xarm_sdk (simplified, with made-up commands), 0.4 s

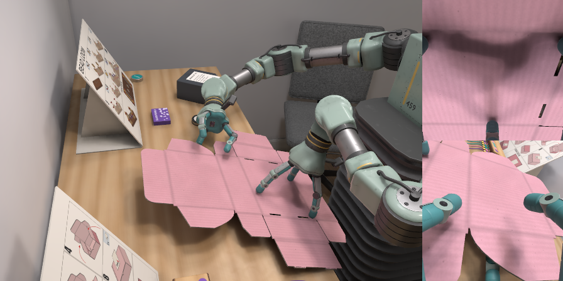R 635 -120 81, 29 94 -17, 96 -27 11, 75, tips 0 -45 146, 40 23 146, -40 23 146. L 462 35 21, 31 0 -95, -47 87 -15, 142, tips 0 81 147, 71 -39 147, -71 -41 146. Base. Camera 850 680 675, -21 -79 -57, -97 23 4
right.set_servo_cartesian([635.4, -119.8, 81.1, 148.2, -78.3, 105.2])
right.set_gripper_position(451)
right.move_thumb(0.0, -45.5, 146.4)
right.move_index(39.9, 22.8, 146.2)
right.move_middle(-39.7, 22.8, 146.2)
left.set_servo_cartesian([462.5, 35.2, 21.2, -170.9, 15.4, -149.1])
left.set_gripper_position(850)
left.move_thumb(0.0, 81.2, 146.8)
left.move_index(71.0, -39.0, 146.7)
left.move_middle(-71.0, -41.3, 146.3)
base.move(0.0, 0.0, 0.0)

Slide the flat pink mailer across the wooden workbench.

right.set_servo_cartesian([635.4, -119.8, 80.7, 148.3, -78.2, 105.1])
right.set_gripper_position(453)
right.move_thumb(0.0, -45.7, 146.4)
right.move_index(40.2, 22.8, 146.2)
right.move_middle(-40.0, 22.9, 146.2)
left.set_servo_cartesian([466.5, 62.6, 51.9, -174.5, 9.6, -149.9])
left.move_thumb(0.0, 81.7, 146.5)
left.move_index(70.9, -40.8, 146.3)
left.move_middle(-70.9, -41.7, 146.2)
base.move(0.1, 0.1, 0.0)
